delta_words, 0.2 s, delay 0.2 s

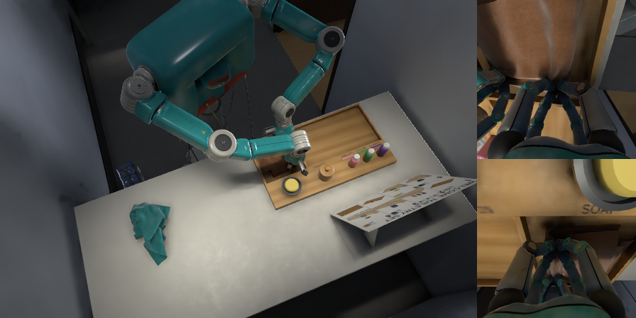R 140 1316 627, -4 99 13, -91 -9 41, 9, tips 0 -10 123, 10 0 123, 0 12 122, -12 0 123. L 112 1316 720, 6 99 -13, -91 10 40, 7, tips 0 11 123, 11 0 123, 0 -10 123, -11 0 121. Base. Camera 1355, -6 90 44, 100 6 0

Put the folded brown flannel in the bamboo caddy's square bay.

R near 2 tipaway 0 open 29t500485500i516500500m500513501r486500501 L right 1 down 1 away 1 tipaway 0 open 34t500518500i515500500m500484500r485500502 B500500500
